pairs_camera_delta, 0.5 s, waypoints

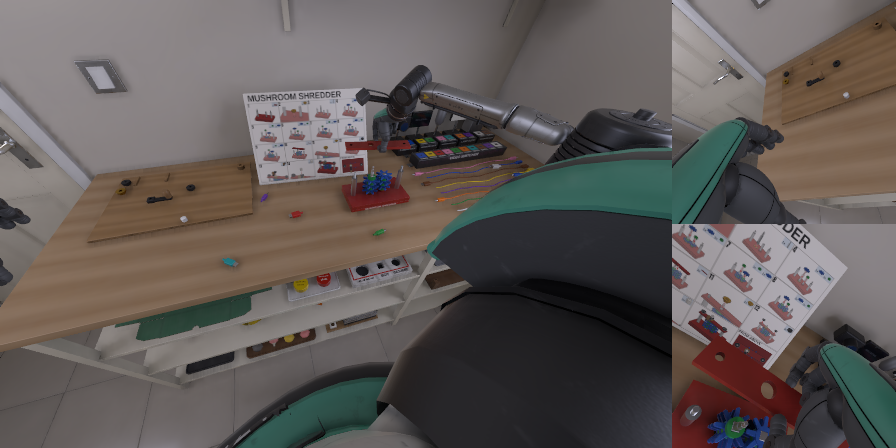R 128 -235 685, -3 68 73, -12 -73 67, 19, tips 17 23 107, 17 69 108, 6 44 63, -10 42 56, -22 42 51. L -440 27 299, -2 68 74, 60 60 -53, 96, tips 15 12 123, 21 -106 124, 4 -106 125, -13 -107 122, -28 -104 102. Base. Head -37 46. Camera 527, 2 -67 -74

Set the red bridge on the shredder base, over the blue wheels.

R: position x=-3 y=+0 z=-2 rotation rx=+0.1 ry=+0.2 rz=-0.2 grip=-15 thumb thumb_x=+0 thumb_y=+5 thumb_z=-2 index index_x=+1 index_y=-7 index_z=-2 middle middle_x=+0 middle_y=+0 middle_z=+0 ring ring_x=+0 ring_y=-1 ring_z=+1 little little_x=+0 little_y=+0 little_z=+0 | L: position x=-3 y=+2 z=+0 rotation rx=+0.2 ry=+0.2 rz=-0.2 thumb thumb_x=+0 thumb_y=+0 thumb_z=+0 | base forward=-1 left=-3 turn_left=-0.6 | head pan=-0.1 tilt=-0.1
